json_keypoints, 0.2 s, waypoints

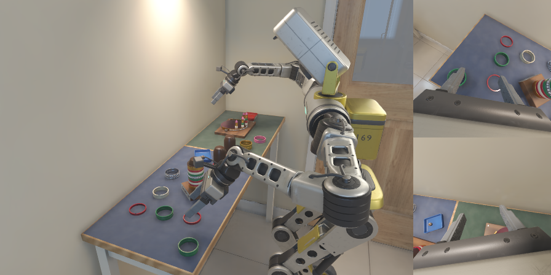R 540 -379 195, 66 13 -74, 21 -98 1, 76. L 429 373 106, 66 11 -74, 16 -99 0, 76. Base. Camera 190 1043 640, 24 -88 -41, -97 -25 -3
{"right": {"points": [461.3, -395.3, 284.6, 530.0, -332.4, 195.2, 549.8, -426.2, 195.7]}, "left": {"points": [349.9, 359.9, 195.7, 436.6, 325.5, 106.3, 421.3, 420.1, 106.5]}, "base": [0.0, 0.0, 0.000]}

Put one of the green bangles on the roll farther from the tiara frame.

{"right": {"points": [461.4, -395.5, 284.6, 530.2, -332.6, 195.0, 549.9, -426.4, 195.6]}, "left": {"points": [346.7, 398.5, 168.9, 434.2, 364.9, 80.0, 418.1, 459.3, 79.9]}, "base": [-0.2, 0.0, 0.000]}
